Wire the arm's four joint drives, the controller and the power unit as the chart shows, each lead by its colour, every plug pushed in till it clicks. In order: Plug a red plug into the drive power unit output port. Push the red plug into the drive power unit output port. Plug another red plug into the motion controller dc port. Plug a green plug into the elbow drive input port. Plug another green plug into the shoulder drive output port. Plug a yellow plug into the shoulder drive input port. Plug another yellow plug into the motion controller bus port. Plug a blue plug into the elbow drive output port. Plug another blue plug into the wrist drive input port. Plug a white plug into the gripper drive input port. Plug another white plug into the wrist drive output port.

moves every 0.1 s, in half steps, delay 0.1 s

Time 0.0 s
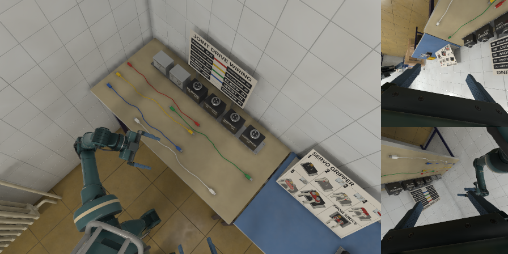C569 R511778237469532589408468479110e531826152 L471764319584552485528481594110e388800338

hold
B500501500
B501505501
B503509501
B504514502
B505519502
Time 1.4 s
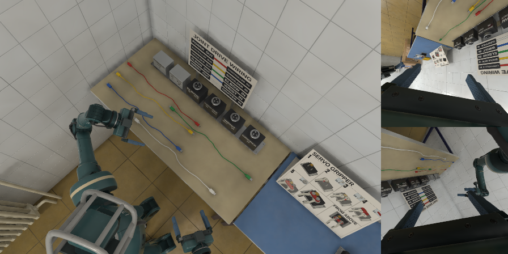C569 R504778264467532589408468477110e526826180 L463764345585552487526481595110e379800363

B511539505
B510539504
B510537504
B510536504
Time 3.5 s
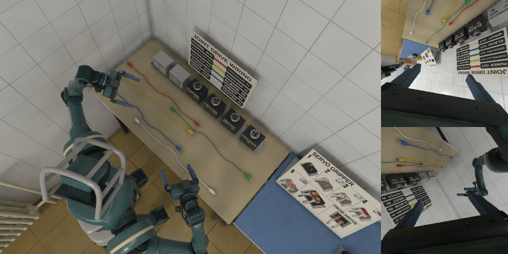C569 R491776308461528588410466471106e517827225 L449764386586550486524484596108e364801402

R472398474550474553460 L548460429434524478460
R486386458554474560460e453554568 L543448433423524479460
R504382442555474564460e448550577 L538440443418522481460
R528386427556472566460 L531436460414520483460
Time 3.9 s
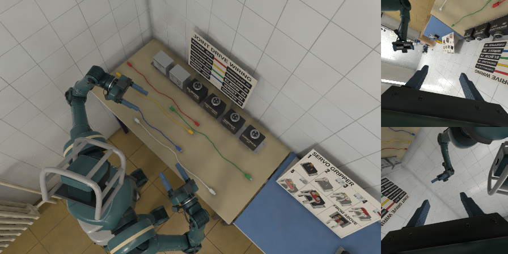C569 R486756303445482581433452444070e509837236 L458756372586524455540522589072e367804403

R548394416555472570500 L525434475413518487468
R570410407553474571500 L520434495412518490500
R586426397552474571500e447520567 L516438511411516494500
R603444393550472572500e450514563 L517444530412514496500
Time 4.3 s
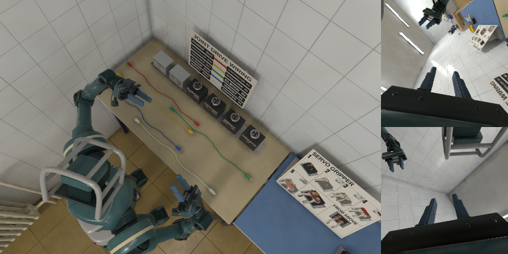C569 R495734286454429554470455416034e498844250 L463742366579483441554564555036e375812402

R615462391550472572500e457508555 L517452545413512498500
R629484393550472572500e465506541 L519462561411512498500
R637504394548472574500e473506526 L519474574411510500500
R644528403546470575500e480510505 L519488588411506500500
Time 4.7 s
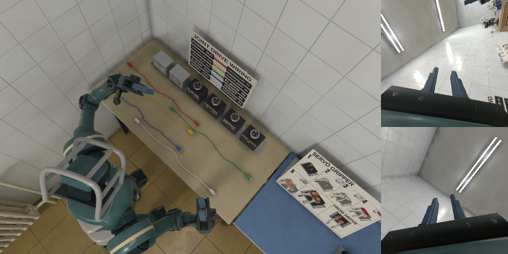C569 R519726264492402518506481402030e490846260 L467732375573448456558581501031e379818400

R646548413544470574500 L519500599412504502500
R646570434541472577500 L520520609412500502500
R645590453533474580500 L520538616412494502500
R632610485521474582500 L518560621413488504500
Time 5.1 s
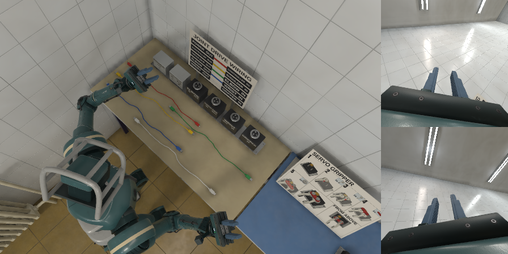C569 R549735246543410492526521406030e488849256 L471731395573432493556565449031e375819398

R621626510512474585500 L514578622414484508500
R599642532500476587500 L506600618415480510500
R579652545491476585500 L500618612416476514500e477482501
R552662554480474585500 L490636602419472517500e479482501
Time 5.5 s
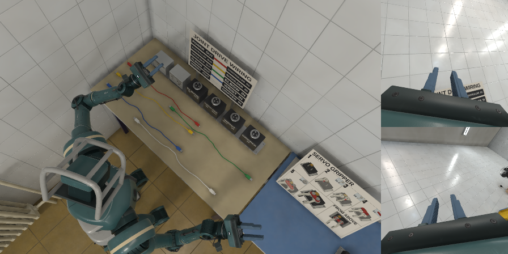C569 R574761247587451497522544413030e489851233 L474747420574446540560527425031e370817398

R527662556474470580500 L479646587422468520500e485486501
R498664558467466579500 L467656570425464523500e489494499
R473658558464462575500 L454656551429464526500e493498498
R447646556460456570500 L441658532432462529500e495500497
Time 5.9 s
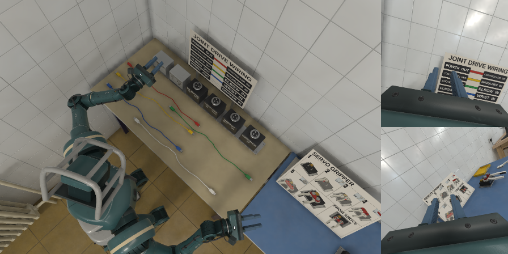C569 R580795258598508520516539409030e490848216 L470777439566489575575494434031e366815398

R429632553460450562500 L427654516435460533500e497502497
R417612553460440551500 L408648497437456538500e497500499
R417588553462434538500e511474465 L394634487442452541500e502502499
R437566551463436517500e515476476 L388614500451444536500e508506499
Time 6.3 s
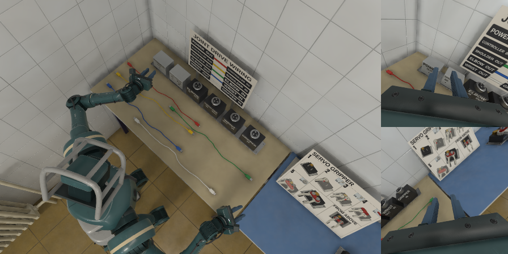C569 R566823270572556541535522409030e492842204 L456810443539540583592488462031e364815397

R464550548466442499500e518478483 L391598526463436527500e517514501
R483534537475456494500e518482490 L409584569478430516500e534522501
R491522524484470495500 L430574606491426505500e554528505
R496510512492484496500 L444568620499428498500
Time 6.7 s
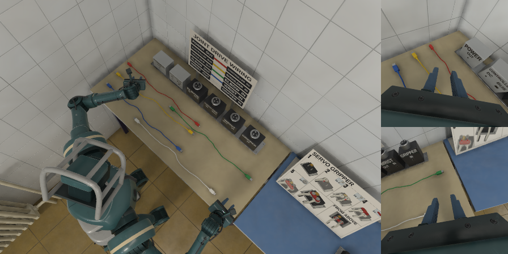C569 R556834279550571550568504427030e495838200 L434831449494567574600502507031e367818397

L449564618501432497500
R500500500500500500500 L454558606502438499500
L460550594502446499500
L468540574504458499500
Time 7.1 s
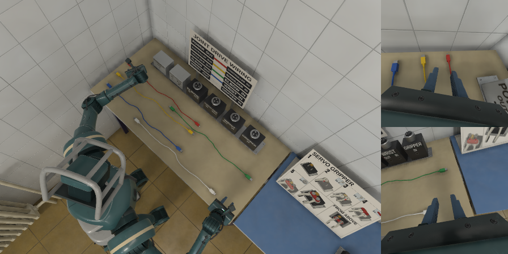C569 R556836280547572551573500432030e495837200 L423845473460568561584501554031e384823398

L479528556504470499500
L489514531502484499500
L498502513502494499500
L502498506
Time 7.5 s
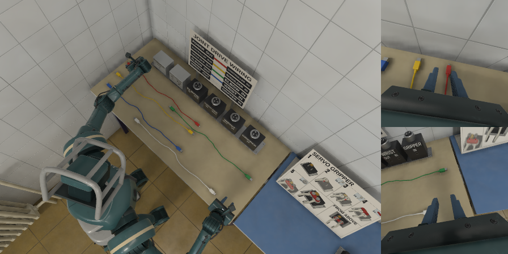C569 R556836280547572551573500432030e495837200 L418852484447569549569501573031e398820401

hold
hold
hold
hold
L500516513
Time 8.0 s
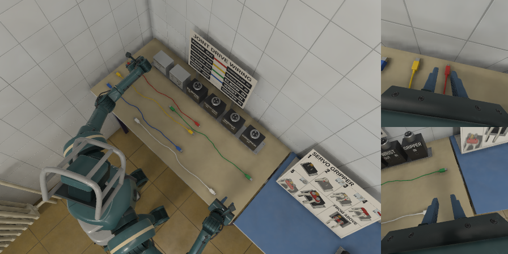C569 R556836280547572551573500432030e495837200 L418852485447568550568500573031e398820401

L499532523500502500500
L495542529
L486540528
L484532522
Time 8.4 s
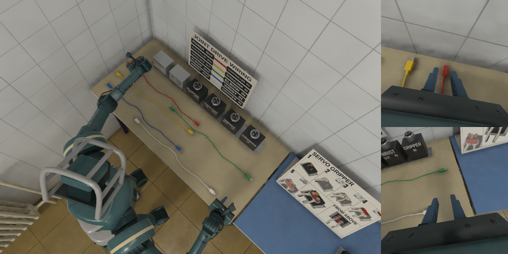C569 R556836280547572551573500432030e495837200 L418857489447568550569500572031e402819401

L486524515
L494512508
hold
hold
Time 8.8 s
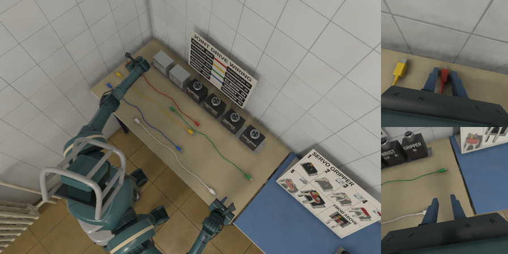C569 R556836280547572551573500432030e495837200 L415863492447568550569500572030e405818401

L500500500500500500470
hold
hold
hold
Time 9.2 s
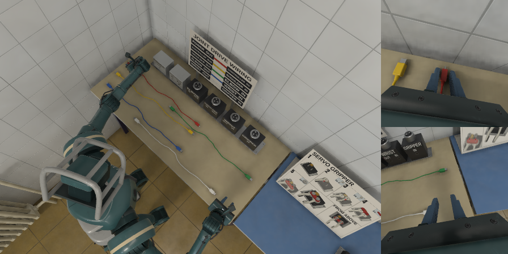C569 R556836280547572551573500432030e495837200 L415863492447568550569500572019e405818401

hold
hold
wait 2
L516476484
L534452470500504500500
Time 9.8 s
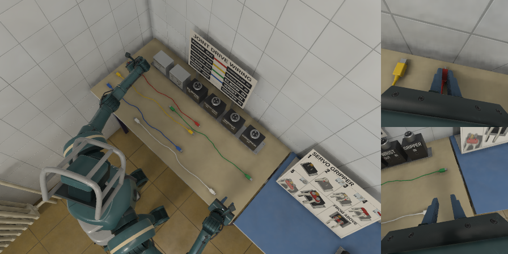C569 R556836280547572551573500432030e495837200 L415863492447568550569500572013e405818401

L539438466500518500500
L533442472500534500500e432510500
L525458481500550500500
L522478484498560501500
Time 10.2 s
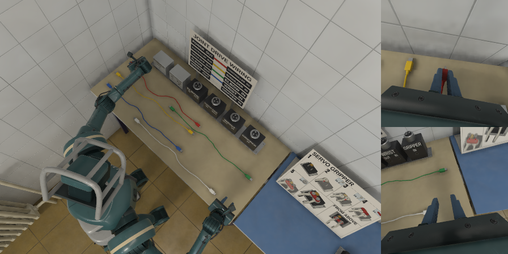C569 R556836280547572551573500432030e495837200 L422851486454568557578499563013e396821400

L519492487498564501500
L519496487498564501500
L519498487500564500500
L518500485499564498500
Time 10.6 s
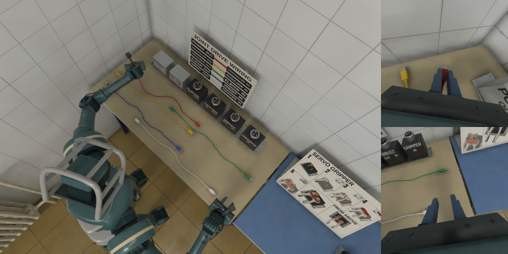C569 R556836280547572551573500432030e495837200 L426848483483568571597500523013e376820399

L518500483497564499500
L518500483498564501500e429440495
L520502483500564500500
L519504481498564501500
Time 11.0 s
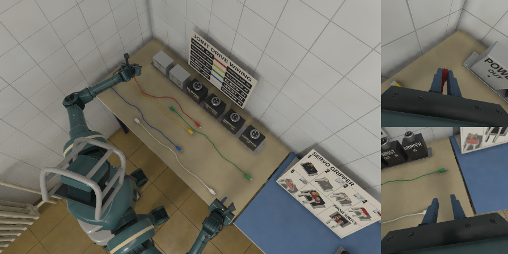C569 R556836280547572551573500432030e495837200 L430848480516568571597500477013e360811397

L521504480498562501500
L522506484499556498500
L523512494499538498500
L522514503500520500500
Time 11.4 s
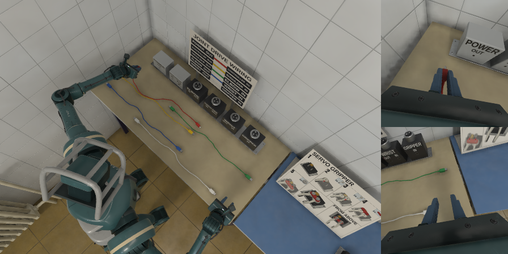C569 R556836280547572551573500432030e495837200 L435849476545568557578500438013e353799397

L515510506
L505504503500502500500
hold
hold
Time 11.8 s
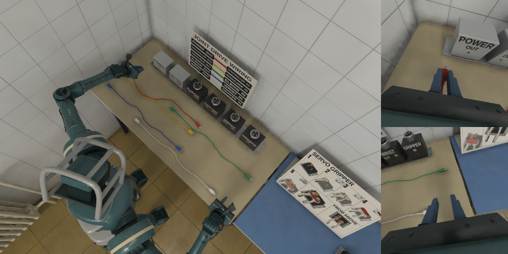C569 R556836280547572551573500432030e495837200 L438851476550568553572500431013e355798398

hold
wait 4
L518496502
L536494507497498499500
L543492509
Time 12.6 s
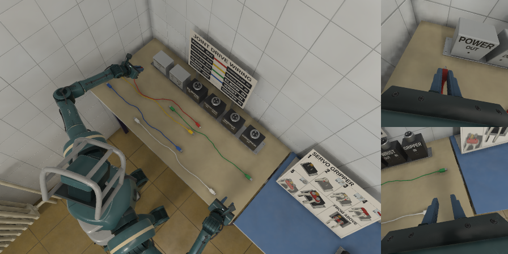C569 R556836280547572551573500432030e495837200 L439851476550568553572500431013e355799398

L536494507
L520496504
hold
L500500500499500498500
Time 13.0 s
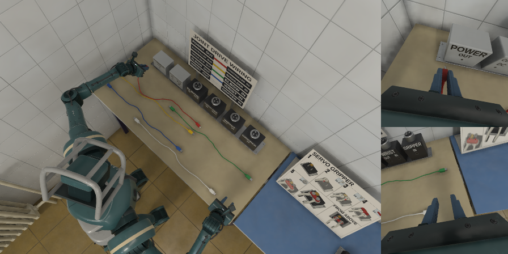C569 R556836280547572551573500432030e495837200 L446850478550568553573499432013e362806399

hold
hold
hold
hold
L517504488
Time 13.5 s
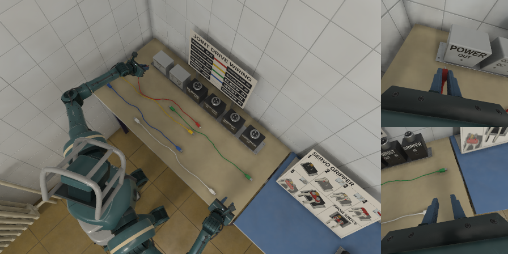C569 R556836280547572551573500432030e495837200 L446850478551568553573498432013e362806399

L534508476
L549512469
L552512472
L543514490
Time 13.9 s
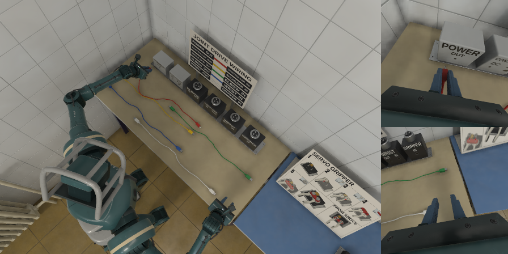C569 R556836280547572551573500432030e495837200 L452851474551568553573499432013e364810399

L530512507
L516508509
L506502504
L500500500501500502500
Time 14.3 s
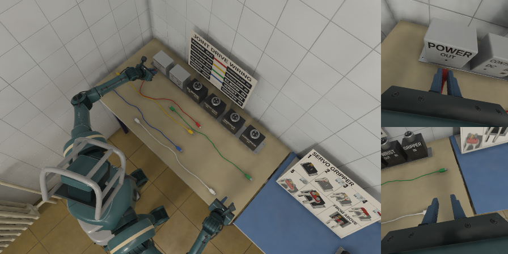C569 R556836280547572551573500432030e495837200 L459853474551568553573498432013e370815399

hold
L500500500
hold
hold
hold
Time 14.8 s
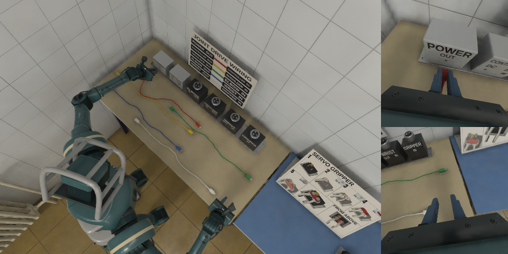C569 R556836280547572551573500432030e495837200 L459853474550568553573499432013e371815399

hold
L504502505
L508502512499500498500
L511502513
L513500513
L512500511
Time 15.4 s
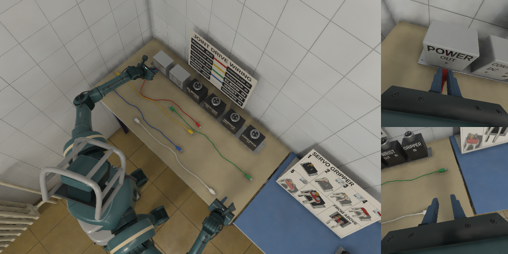C569 R556836280547572551573500432030e495837200 L460854476551568553573498432013e373816400

L510500511
L507500508
hold
hold
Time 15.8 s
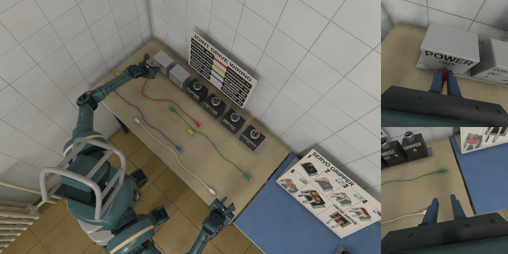C569 R556836280547572551573500432030e495837200 L462854478551568553573498432013e376817400

L506500506
L510500509
L511500513
L511500513
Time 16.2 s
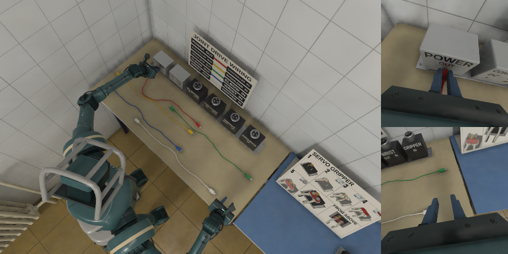C569 R556835280547572551573500432030e495837200 L462854478550569552573498432013e378817400

L510500511
hold
L507500508
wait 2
L508500510
L510500511
hold
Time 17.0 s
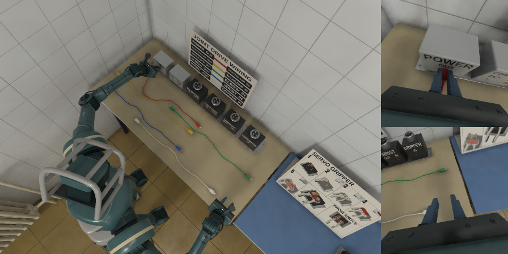C569 R556835280547572551573500432030e495837200 L463854479550569552573498431013e379817401

hold
L504500505
L497500499
hold
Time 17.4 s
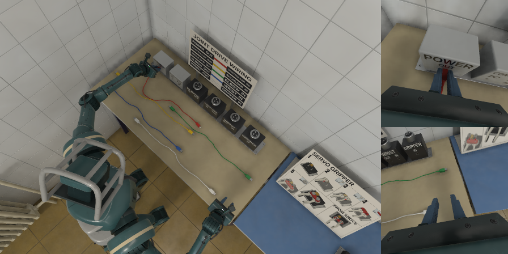C569 R556835280547572551573500432030e495837200 L463854479550569552573498431013e379817401

L499500498
L499500498
hold
L499500498500500500514
L499500498498500501506
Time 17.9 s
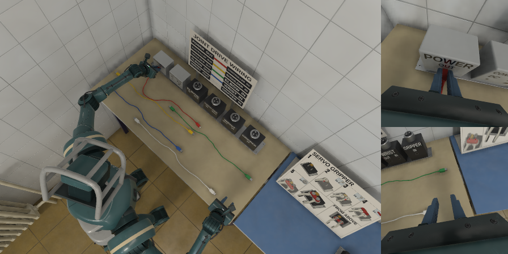C569 R556836280547572551573500432030e495837200 L463854479551568553573498432013e378817400

hold
hold
L498500501
L497500499
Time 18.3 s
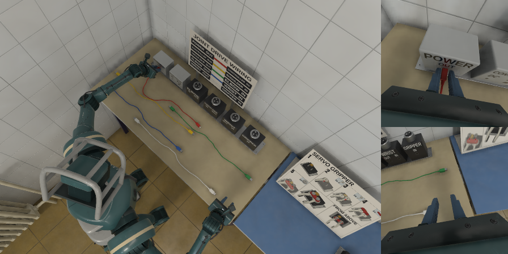C569 R556836280547572551573500432030e495837200 L463854478551568552573498432019e378817400

L497500497
L497500497
hold
hold
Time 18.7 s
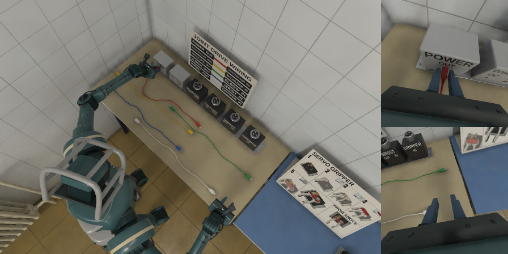C569 R556836280547572551573500432030e495837200 L462854478551568552573498432019e377817400

L500500500500500500481
hold
hold
hold
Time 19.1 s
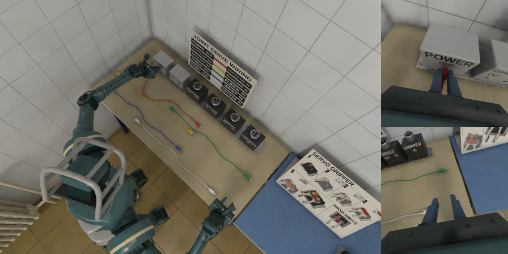C569 R556836280547572551573500432030e495837200 L462854478551568552573498432013e377817400

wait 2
L503500503
L506500506
L509500508
L510500511502500499500
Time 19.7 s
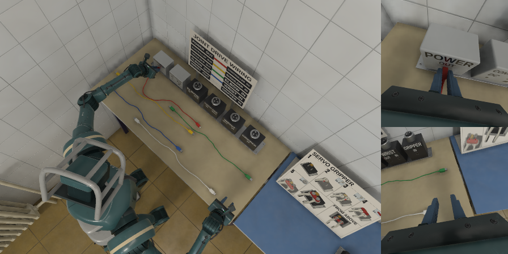C569 R556835280547572551573500432030e495837200 L462854478550569552573498432013e378817400

hold
hold
hold
L504500505
L500500500
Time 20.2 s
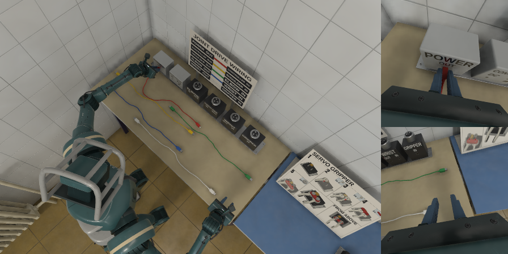C569 R556835280547572551573500432030e495837200 L462854478550569552573498432013e378817400

hold
L502500499
hold
hold
L502500499500500500517
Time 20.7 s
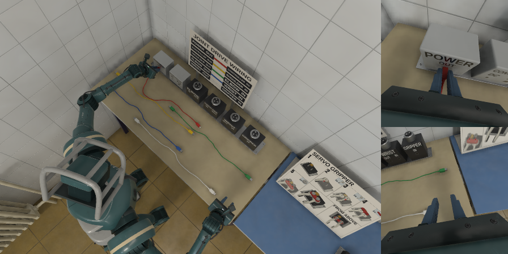C569 R556836280547572551573500432030e495837200 L462854478550568553573499432013e377817400

hold
hold
hold
L492486494
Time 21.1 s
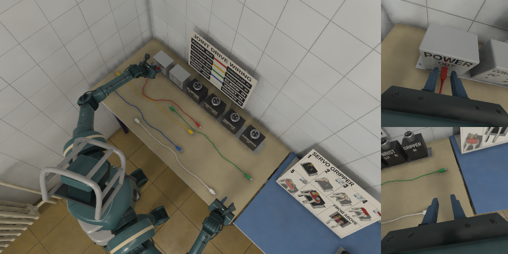C569 R556836280547572551573500432030e495837200 L463854478550568553573499432030e377817400

L482460483
L476446460502506499500
L477454432500516500500
L506472411500532500500
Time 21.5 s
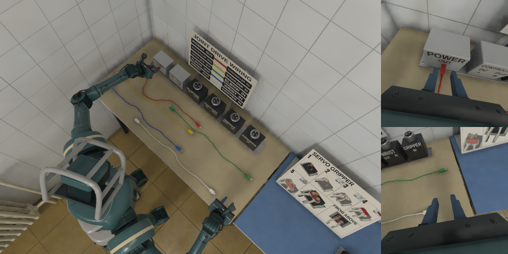C569 R556836280547572551573500432030e495837200 L459846472552568552571499430030e371813400

L549490407500548500500
L579504408498558501500
L589508409498560501500
L589506409499562498500
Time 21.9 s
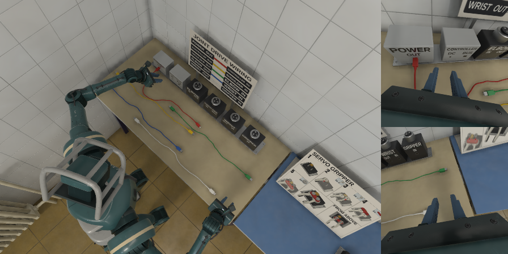C569 R556836280547572551573500432030e495837200 L469844453566568531543499410030e365809400

L585506408499562498500
L585506408500562500500
L585504408500562500500
L583504409500560500500
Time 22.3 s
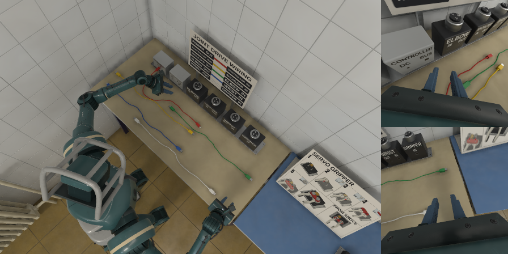C569 R556836280547572551573500432030e495837200 L487845434573568500500499400030e377816401

L579506408500560500500
L579508408500560500500
L577510409500560500500
L574514412500560500500
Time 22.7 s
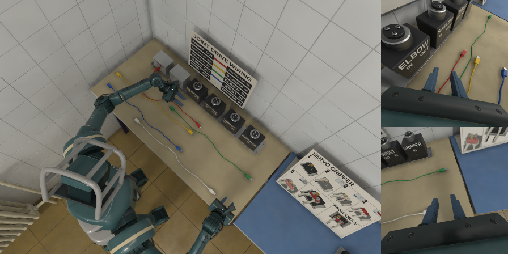C569 R556836280547572551573500432030e495837200 L504846415567568469458500409030e397821400

L566520421500554500500
L554520435500544500500
L540516451500532500500
L524508471500520500500
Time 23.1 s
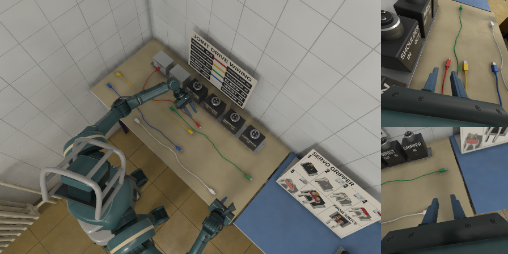C569 R556836280547572551573500432030e495837200 L517850399551568447428500430030e420820395

hold
hold
hold
hold
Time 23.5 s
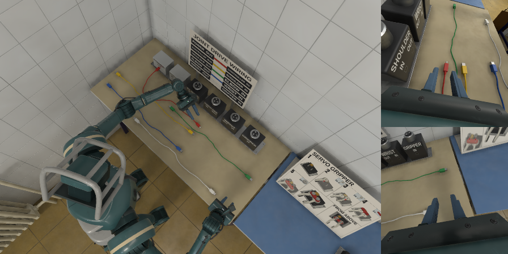C569 R556836280547572551573500432030e495837200 L519850397548568444424500435030e426819393

hold
L502518489503498501500
L505534477503496501500
L509542472
L514538474
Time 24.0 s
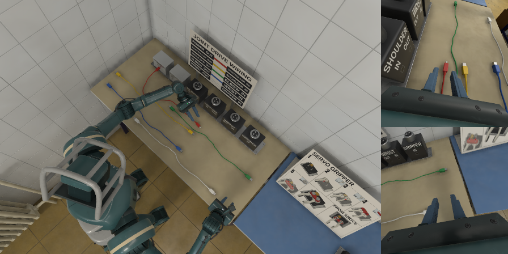C569 R556836280547572551573500432030e495837200 L519854395548569446425500434030e425821392

L516534478
L513524483
L508512491
hold
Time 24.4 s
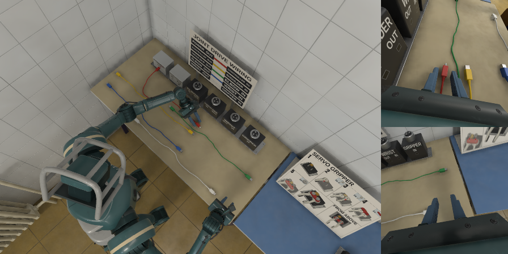C569 R556836280547572551573500432030e495837200 L522861390548569446425500433030e427824389

hold
L498500501500500500470
hold
hold
